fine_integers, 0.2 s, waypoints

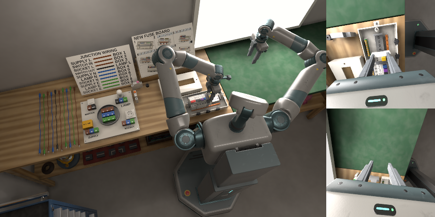R 565 -332 238, 0 0 -100, -100 -7 0, 56. L 424 -35 91, 0 0 -100, -100 -7 0, 44. Base. Camera -301 381 1408, 46 -6 -88, -18 -98 -3
56452,-33202,23799,22933,-21431,51,5616,42396,-3462,9058,-22960,21404,-52,4390,0,0,0

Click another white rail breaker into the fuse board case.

56450,-33180,23809,22924,-21420,74,5616,42358,-3372,8478,-22963,21399,-38,3398,3,-2,3
